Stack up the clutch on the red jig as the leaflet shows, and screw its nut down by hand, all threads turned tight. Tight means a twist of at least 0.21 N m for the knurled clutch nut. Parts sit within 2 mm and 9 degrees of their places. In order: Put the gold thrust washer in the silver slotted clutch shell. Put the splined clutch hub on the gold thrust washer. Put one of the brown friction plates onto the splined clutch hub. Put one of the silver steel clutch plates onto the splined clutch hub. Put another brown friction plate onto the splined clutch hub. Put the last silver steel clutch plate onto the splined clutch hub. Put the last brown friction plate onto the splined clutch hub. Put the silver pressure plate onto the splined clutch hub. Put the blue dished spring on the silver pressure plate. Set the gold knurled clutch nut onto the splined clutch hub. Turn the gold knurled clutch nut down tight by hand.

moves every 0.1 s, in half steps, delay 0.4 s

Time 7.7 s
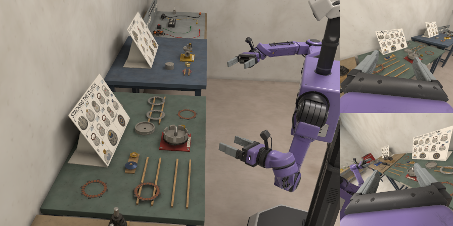C532 R577689663429507430433524570094e695691730 L549701516424507565565521573094e618758531

hold
B504500502
B513500508
B526500516
B538501525
L490504501 B549501532
B558502536
R496500498 B563502538
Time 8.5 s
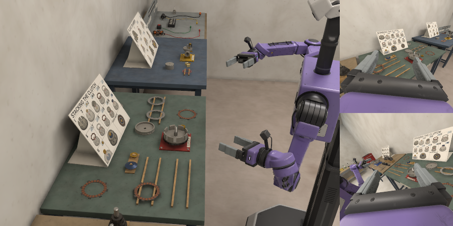C532 R574688663430507429432523569094e692691730 L548701515423507564564522574094e617758532

B566502541
B565502540
B562502539
L501500499 B555502535
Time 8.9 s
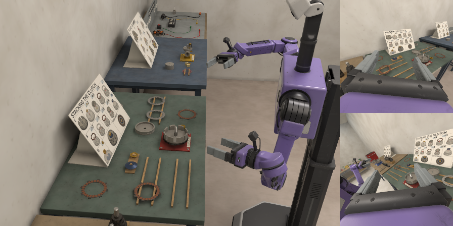C532 R547689660437507423426524563094e662691738 L535701510418507556556522580094e604758533

B547502529
B536501521
L506498500 B523501512
R507498502 B510500505
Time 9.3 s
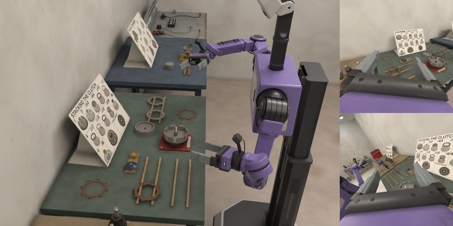C532 R514689653446507416419524554094e620690744 L519701503412507547547521586094e586758534

L507496502
hold
hold
hold
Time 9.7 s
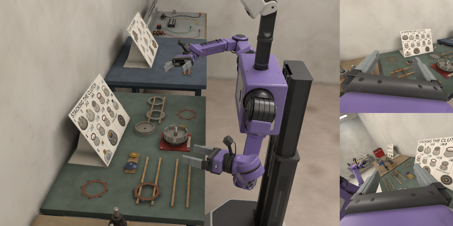C532 R498689648451507413416524549094e595690745 L512702499409507542542521588094e575758533

hold
hold
hold
hold
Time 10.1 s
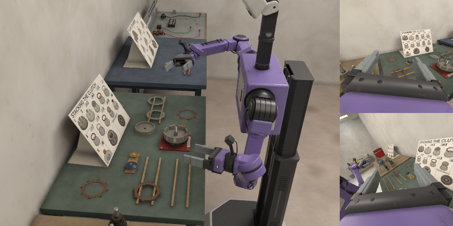C532 R499689649451507413416524549094e594691745 L513701499409507542542522588094e575758533

R500500500
hold
hold
hold
